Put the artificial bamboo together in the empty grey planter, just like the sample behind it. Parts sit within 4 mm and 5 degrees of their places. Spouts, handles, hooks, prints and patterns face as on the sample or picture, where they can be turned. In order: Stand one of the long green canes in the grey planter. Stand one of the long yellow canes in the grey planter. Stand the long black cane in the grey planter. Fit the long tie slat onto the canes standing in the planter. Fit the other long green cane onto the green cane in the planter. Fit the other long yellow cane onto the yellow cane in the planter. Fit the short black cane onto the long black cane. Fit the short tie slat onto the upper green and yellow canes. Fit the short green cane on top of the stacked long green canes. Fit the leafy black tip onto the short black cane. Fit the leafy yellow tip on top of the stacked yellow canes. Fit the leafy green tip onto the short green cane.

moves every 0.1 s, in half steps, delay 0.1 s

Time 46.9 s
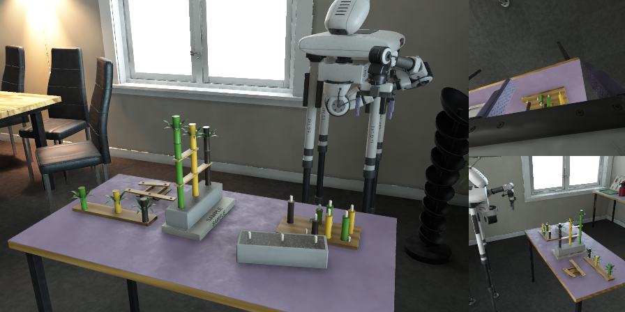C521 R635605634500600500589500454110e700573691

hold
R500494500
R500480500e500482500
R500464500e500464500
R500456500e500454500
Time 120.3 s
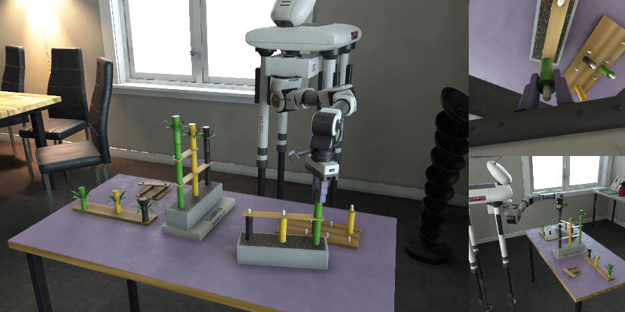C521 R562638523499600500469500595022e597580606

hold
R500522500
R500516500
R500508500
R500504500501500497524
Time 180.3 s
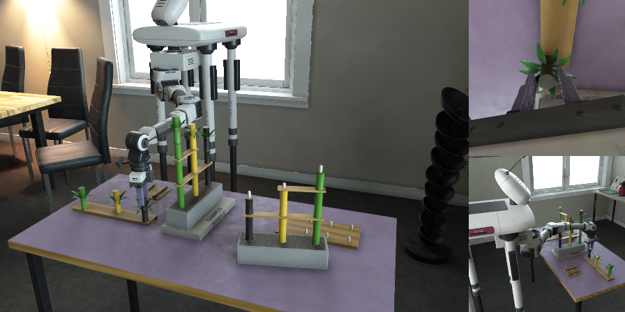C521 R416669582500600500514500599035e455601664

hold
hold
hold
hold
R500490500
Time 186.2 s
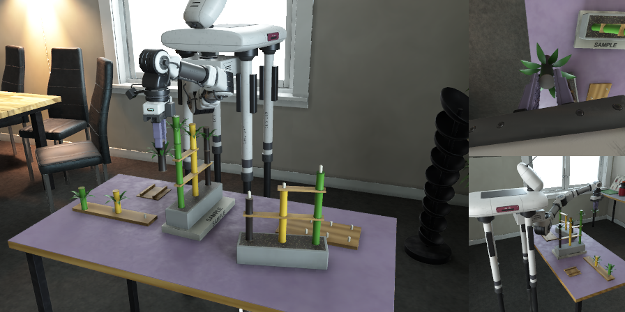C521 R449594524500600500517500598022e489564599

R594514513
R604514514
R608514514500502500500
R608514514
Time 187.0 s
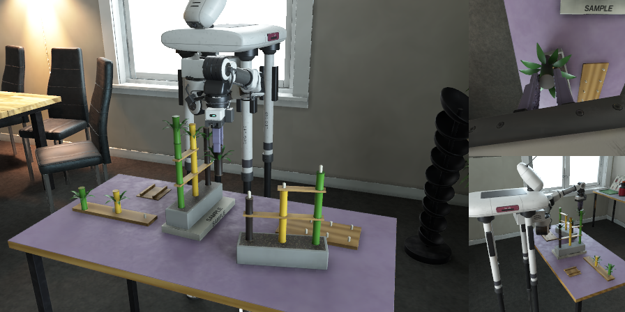C521 R491600529499600500519500598022e516567611

R608514514
R607516515
R598514513
R584512511501502497500
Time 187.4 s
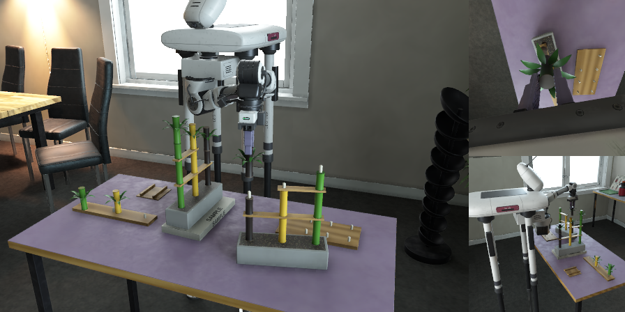C521 R513604532499600500520500598022e525570618

R560508508
R537506506
R517502503500500500500
hold
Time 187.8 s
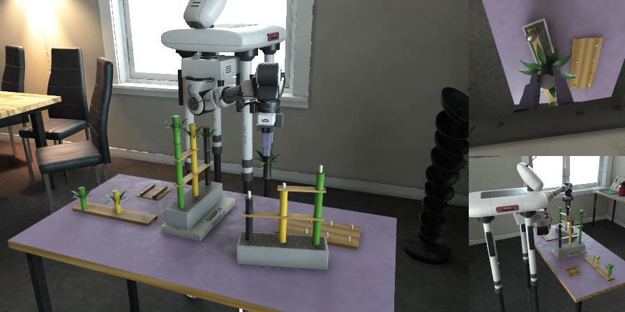C521 R525605534500600500521500598022e529571621

hold
hold
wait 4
R487502496
R473506491
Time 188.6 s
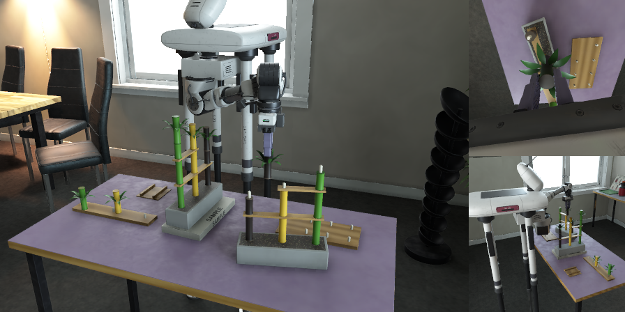C521 R525605534500600500521500598022e529571621

R453514483
R443520480
R444526479498502501500
R459530485
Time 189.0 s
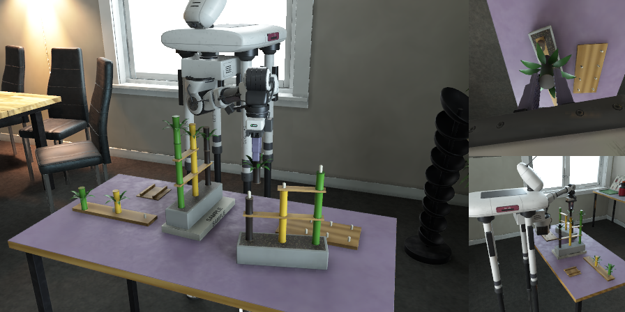C521 R515608530500600500521500598022e526572618

R478532491
R492530497
R500530500
R503530501
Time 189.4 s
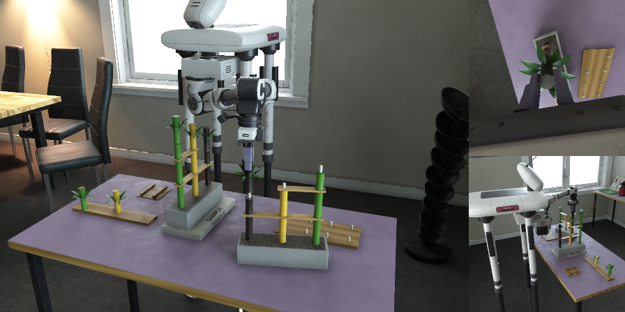C521 R510615529500600500522500598022e526575616

R502534499
R501542497
R501544497504500500500
R501540497
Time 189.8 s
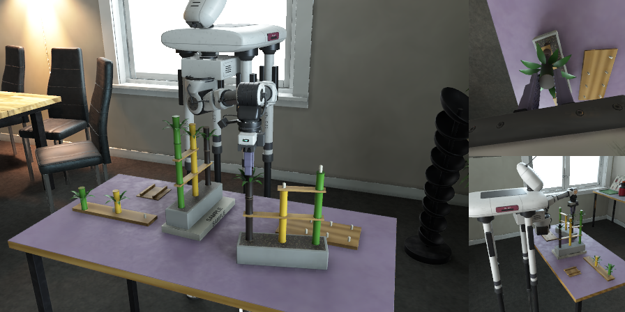C521 R511619529500600499522501598022e527577617

R501532497
hold
hold
R501524497
R501516497
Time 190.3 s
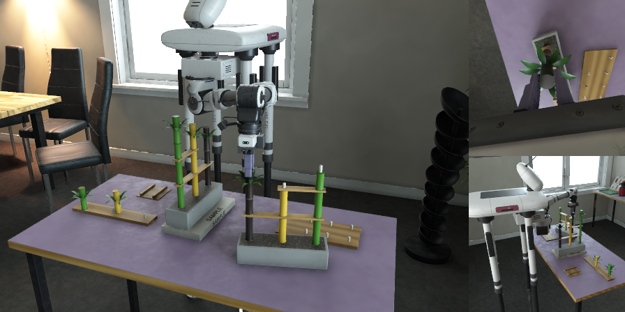C521 R511619529500600500522500598022e527578616

R500508500500500500500
R500502500500500500513
hold
hold
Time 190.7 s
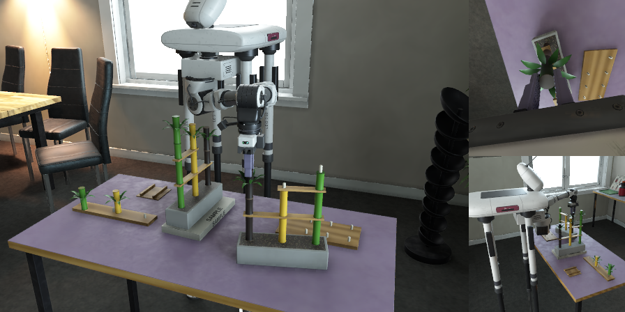C521 R511619529500600500522500598022e527578616

hold
R500500500
hold
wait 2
R500488500
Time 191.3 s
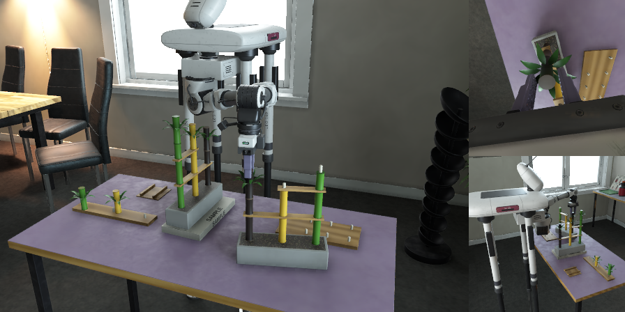C521 R511620529500600500522500598035e527578616

R497474499
R486456498
R469446496
R441444490
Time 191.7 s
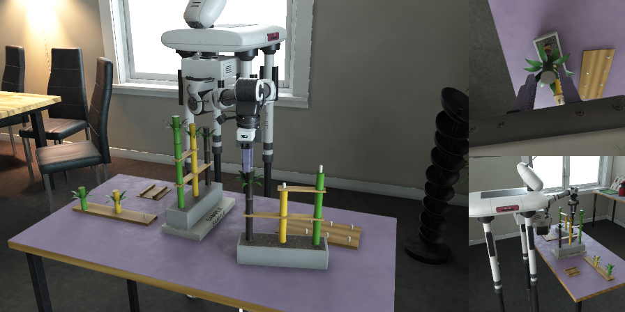C521 R509613529500600500522500598035e525575616

R417452486
R401460483
R397468483
R394472482
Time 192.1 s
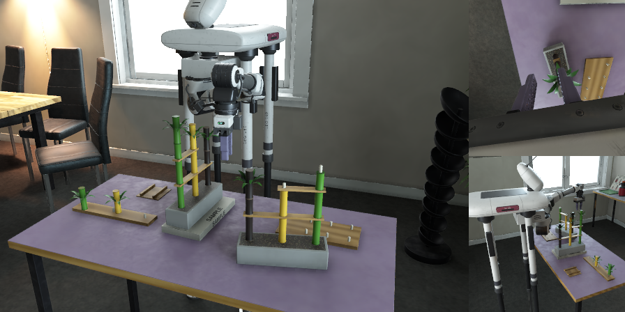C521 R491604526500600500522500598035e517570610

R394474482
R394474482
R397474483
R404476484
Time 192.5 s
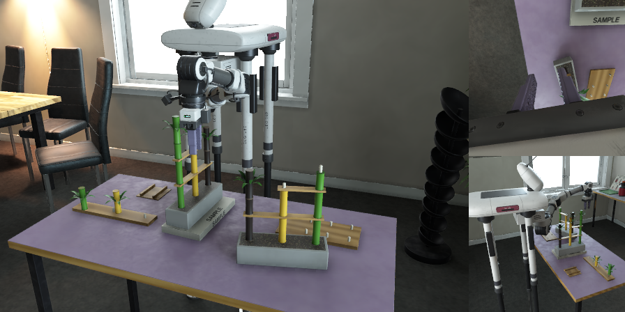C521 R469598522500600500522500598035e503567603

R419480485
R441486490
R464492496
R486496498
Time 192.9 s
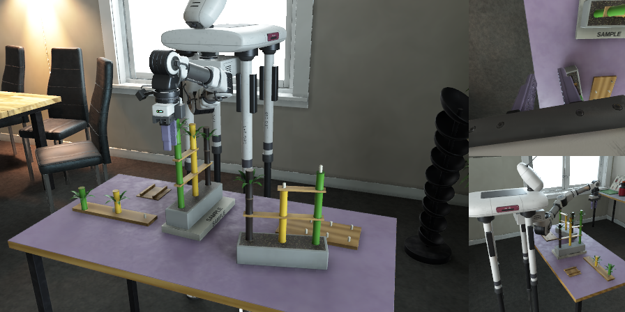C521 R454594520500600500522500598035e488565599

hold
hold
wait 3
B499497500
B496492500
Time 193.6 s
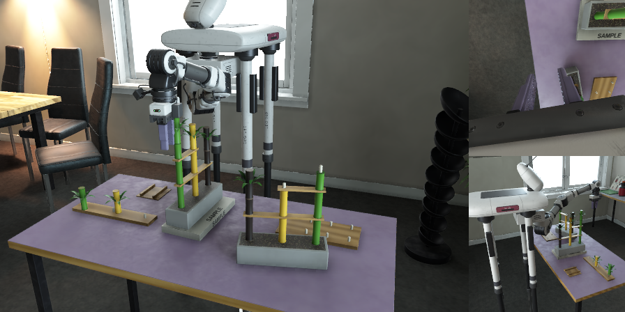C521 R453594520500600500522500598035e487565598

R498500501 B494486500
B491481500
B489476500
B487471500
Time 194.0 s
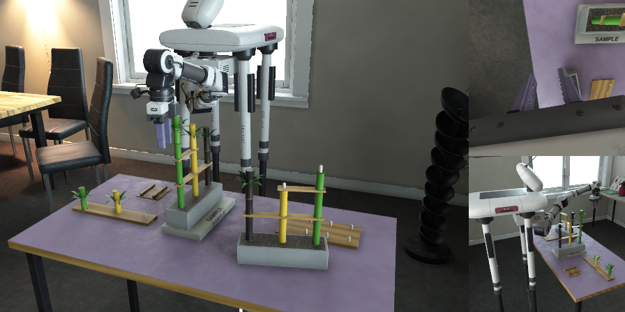C521 R450594524500600500522500598035e483565602

B485466500
B483463500
B482460500
B481458500
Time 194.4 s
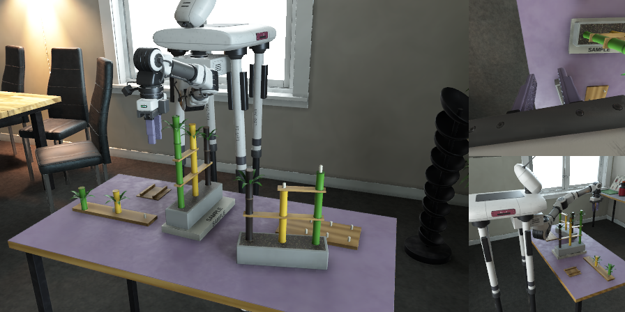C521 R440594535500600500522500598035e474565614

B481457500
B480456500
B480456499
B480457500
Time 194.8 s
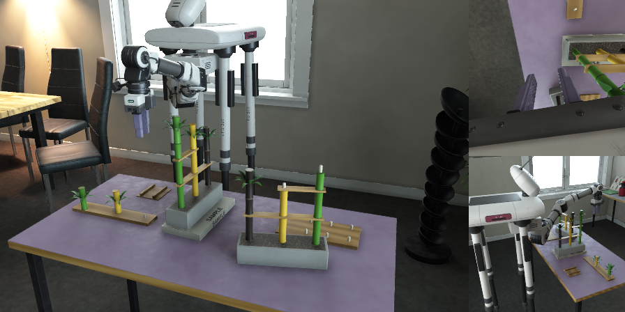C521 R428594550500600500522500598035e461565629

B481458500
B482460500
B484463500
B486467500
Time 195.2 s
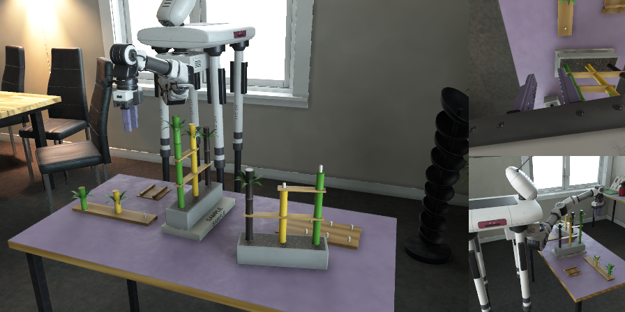C521 R416594566500600500522500598035e449565644

B487472500
B489476500
B491481500
B494486500
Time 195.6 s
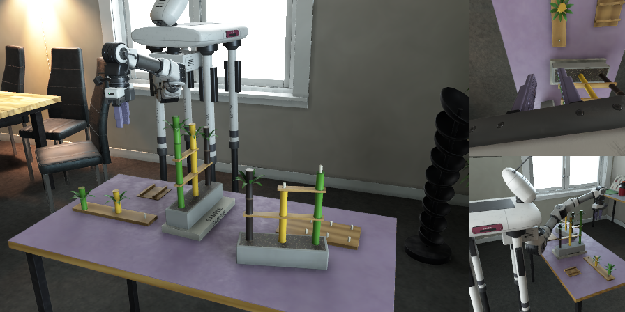C521 R407594576500600500522500598035e441565655

B496493500
hold
hold
hold
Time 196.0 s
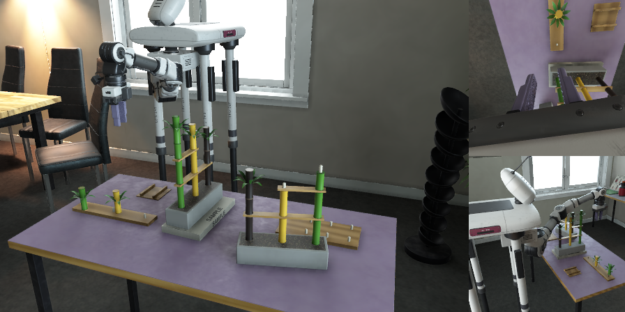C521 R405594579500600500522500598035e438565658

hold
hold
hold
hold
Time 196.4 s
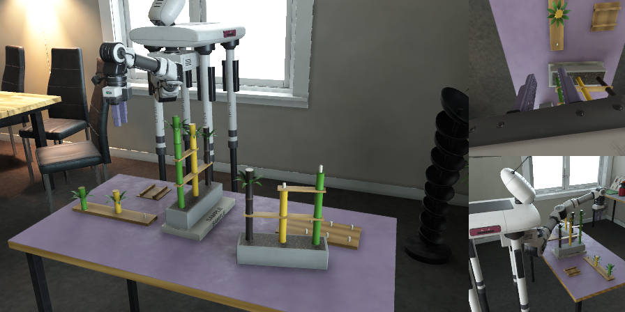C521 R405594579500600500522500598035e438565658

R497510504
R493524508
R487546518
R479566524
R473584531
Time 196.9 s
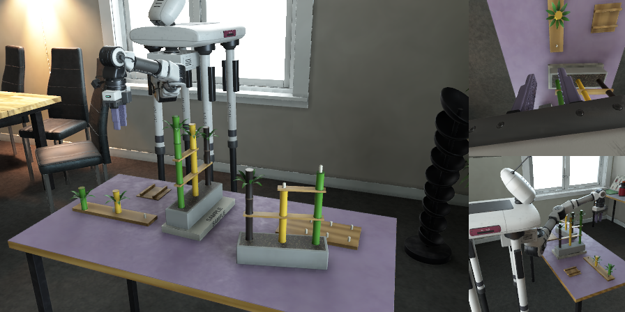C521 R403599581500600500522500598035e442567658

R471594535
R470600538
R468600539
R468600539
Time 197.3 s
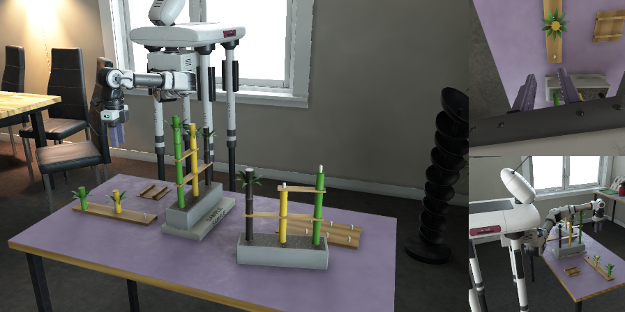C521 R398618588500600500522500598035e452575659

R469600536
R471602535
R473600534
R477594530
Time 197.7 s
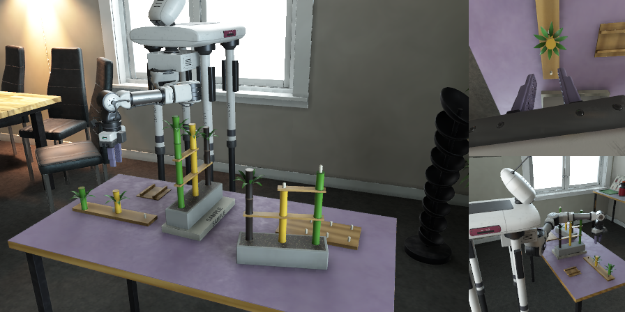C521 R391639596500600500522500598035e456584659

R482580522
R488558513
R495538507
R496518502
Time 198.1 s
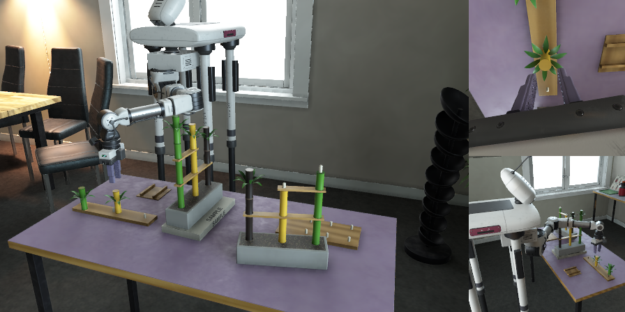C521 R387656601500600500522500598035e457592659

hold
hold
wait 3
R502498499
hold
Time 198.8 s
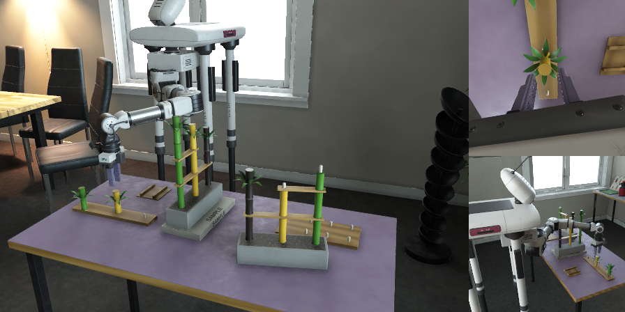C521 R387658601500600500522500598035e457593658

R502500499
hold
hold
R499512498
R498524496
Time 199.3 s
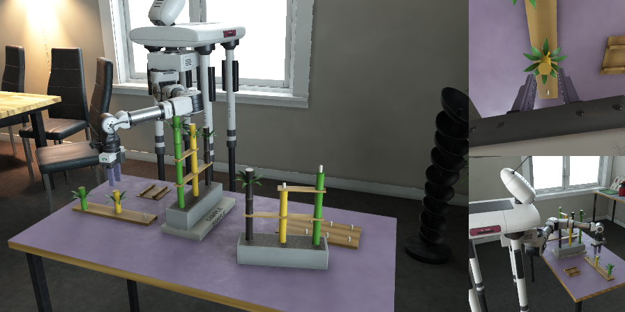C521 R387658601500600500522500598035e457593658

R498542496
R498550496
R499544498
R499528498
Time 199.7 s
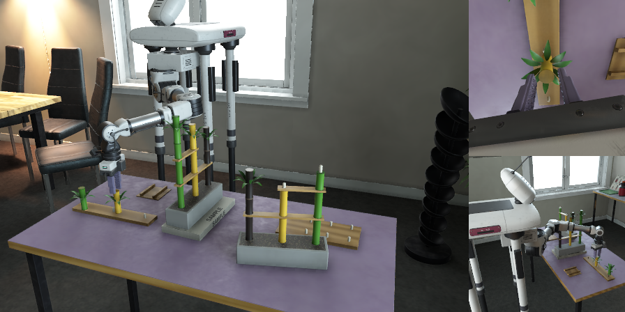C521 R387667600500600500522500598035e456597658

R500512500
R500504500
hold
R500500500500500500465
hold
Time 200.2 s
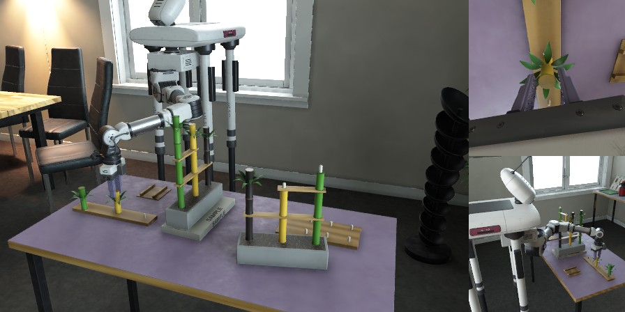C521 R387669600500600500522500598035e456599658

hold
hold
hold
hold
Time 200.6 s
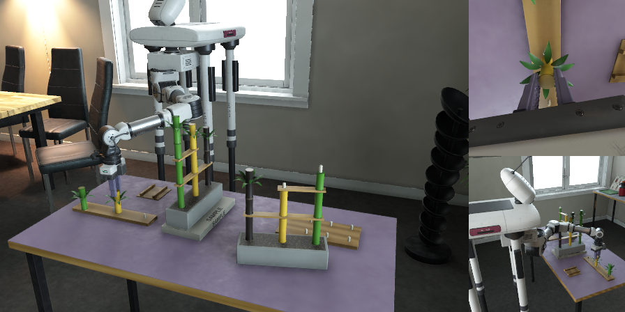C521 R387669600500600500522500598023e456599658

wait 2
R500488500
R500470500
R499442498
R498416496
R496396493500498500500
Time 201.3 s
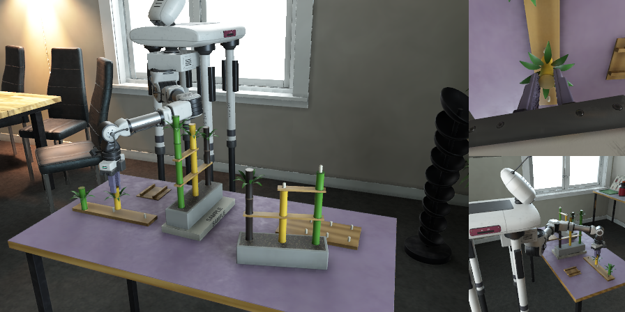C521 R387663600500600500522500598023e456596658

R495386489500496500500
R491382487500494500500
R490382485500494500500
R489382483500492500500
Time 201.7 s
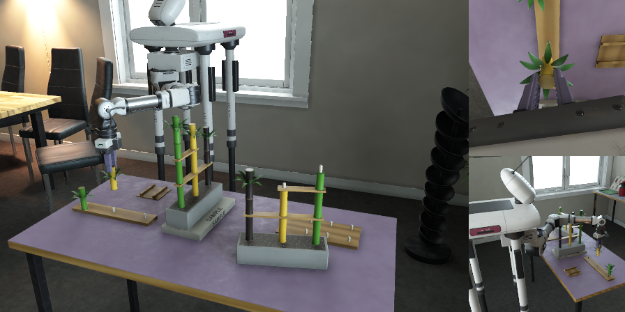C521 R386640598500600500519500598023e454584658

R490382480500492500500
R490382480500494500500
R489386483500494500500
R490394485500494500500
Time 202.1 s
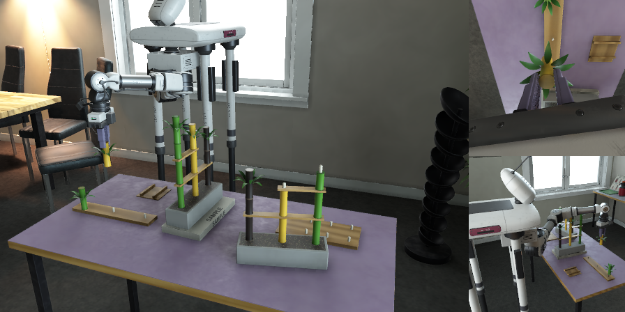C521 R384616594500600500514500599023e447573658

R493406486499492498500
R495432489
R496458493500494500500
R498482496
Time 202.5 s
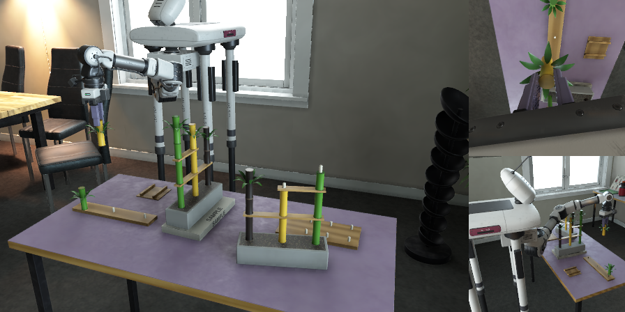C521 R382596592500600500510500600023e437564658

R499494498
hold
hold
hold
hold
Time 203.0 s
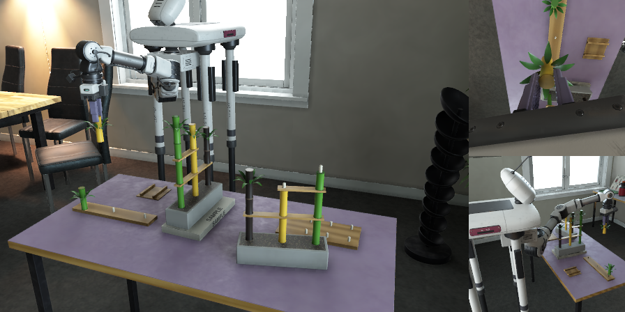C521 R382594591500600500508500600023e436563658

B500501500
B501504500
B503509500
B505514500
B506518500
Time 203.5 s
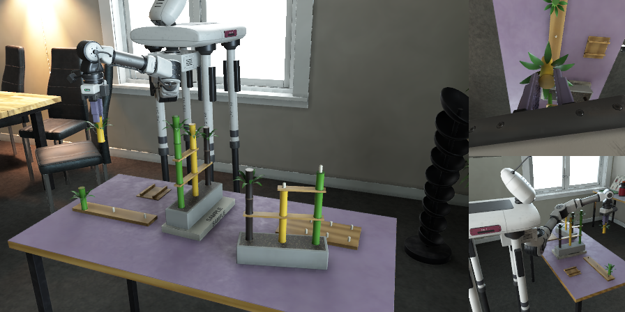C521 R383594590500600500508500600023e437563657

B507522500
B508526500
R502500499 B510530500
B511534500
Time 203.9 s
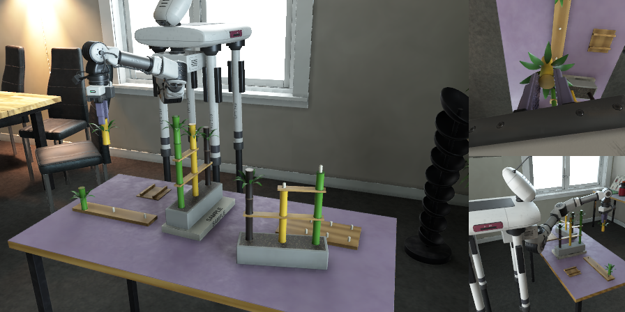C521 R390594582500600500508500600023e444563651

B512537499
B512539499
B513541500
B514543500
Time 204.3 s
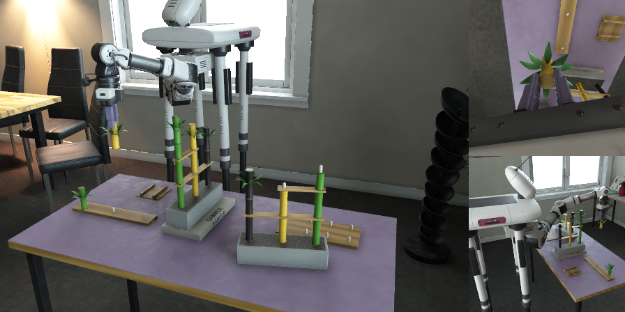C521 R402594571500600500508500600023e455563640

B515545500
B515545500
B515546500
B514545499
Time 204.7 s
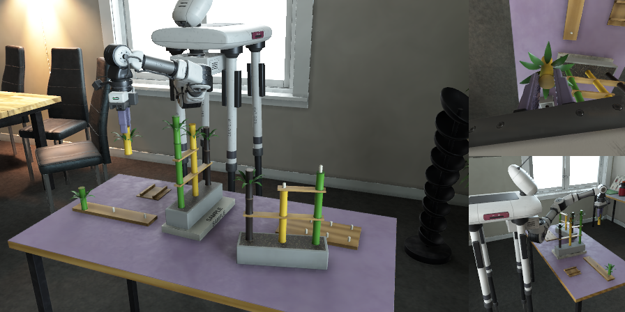C521 R416594557500600500508500600023e468563626

B514545499
B514544500
B514543500
B513540500
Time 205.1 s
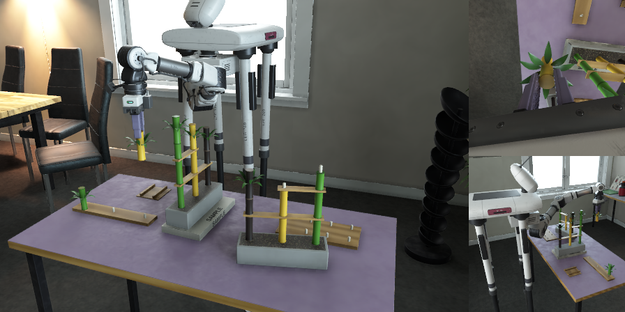C521 R430594543500600500508500600023e482563612

B512538500
B511535500
B510532500
B509528500
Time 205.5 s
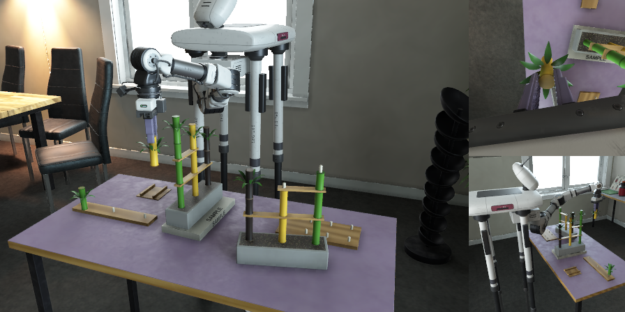C521 R441594532500600500508500600023e494563600

B508524500
B507519499
B505515499
B503511500
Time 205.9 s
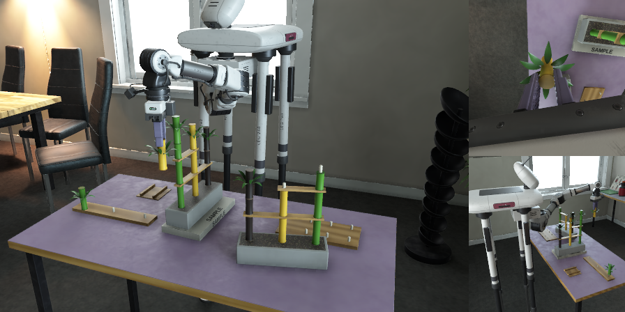C521 R448594525500600500508500600023e502563593

B502507500
hold
hold
hold
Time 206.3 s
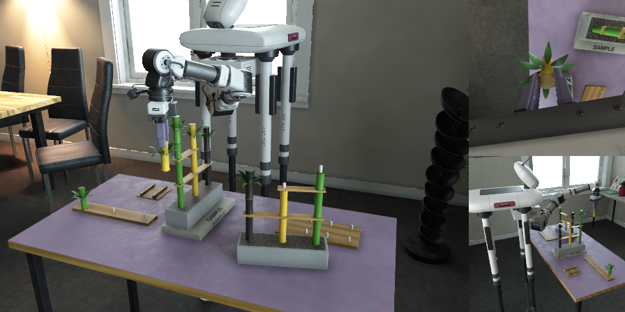C521 R450594523500600500508500600023e504563590

hold
hold
hold
hold
R513500503500498500500
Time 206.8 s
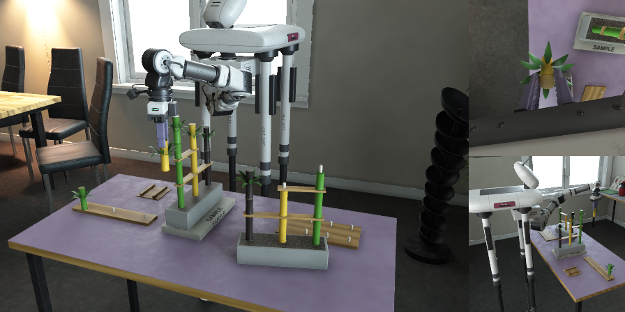C521 R450594523500600500508500600023e504563590

R529498503500496500500
R556496508500494500500
R581496513500494500500
R602496515500494500500
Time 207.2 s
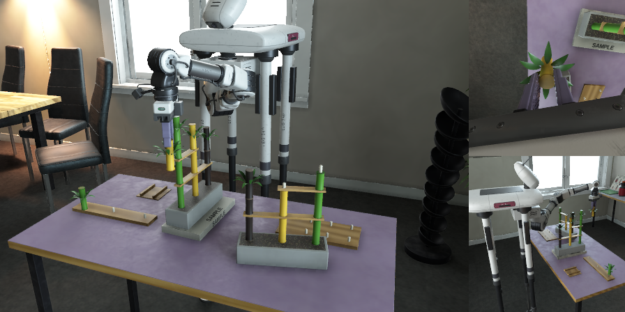C521 R455594524500600500506500600023e509563592

R612496517502494499500
R616496517502492499500
R616496517500492500500
R616496517500494500500
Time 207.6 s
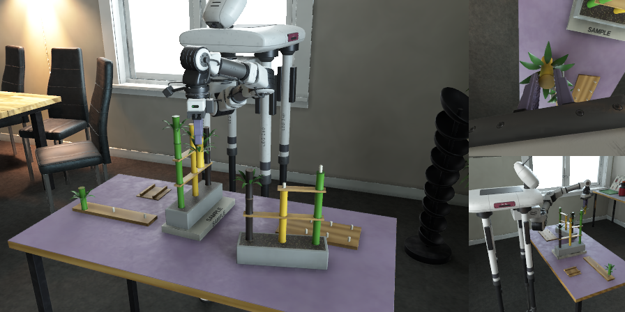C521 R478593527500600500501500600023e526562599

R616496517500494500500
R615496518502492499500
R615498518502492499500
R616500517500494500500
